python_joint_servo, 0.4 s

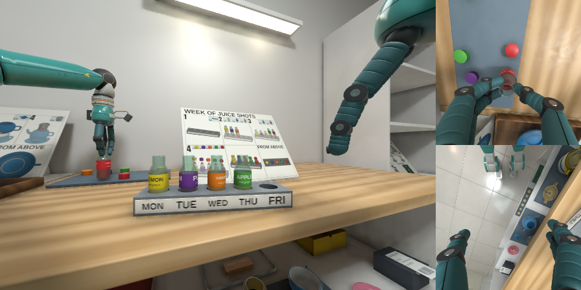R joints 126 42 -67 111 108 -96 10, 371 14 130, 0 0 -100, 0 100 0, 126, tips 0 -75 146, 12 74 147, -12 74 147. L joints -47 78 82 90 -84 104 -131, 224 674 105, 1 0 -100, -37 -93 0, 15, tips 0 16 145, 12 -16 146, -12 -17 146. Torso joints 388. Base. Head 46 0. Camera 159 65 126, 70 72 0, 72 -70 0
right.servo_j([2.206, 0.729, -1.169, 1.943, 1.891, -1.675, 0.168])
right.gripper.move(0.126)
right.move_thumb(0.000, -0.075, 0.146)
right.move_index(0.012, 0.074, 0.147)
right.move_middle(-0.012, 0.074, 0.147)
left.servo_j([-0.819, 1.357, 1.437, 1.566, -1.463, 1.807, -2.290])
left.gripper.move(0.015)
left.move_thumb(0.000, 0.016, 0.145)
left.move_index(0.012, -0.016, 0.146)
left.move_middle(-0.012, -0.017, 0.146)
torso.move(0.388)
base.move(0.000, 0.000, 0.000)
head.move(0.799, 0.000)

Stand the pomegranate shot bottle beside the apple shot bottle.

left.servo_j([-0.818, 1.403, 1.548, 1.638, -1.418, 1.901, -2.171])
left.gripper.move(0.000)
left.move_thumb(0.000, 0.001, 0.138)
left.move_index(0.012, -0.005, 0.142)
left.move_middle(-0.012, -0.004, 0.141)
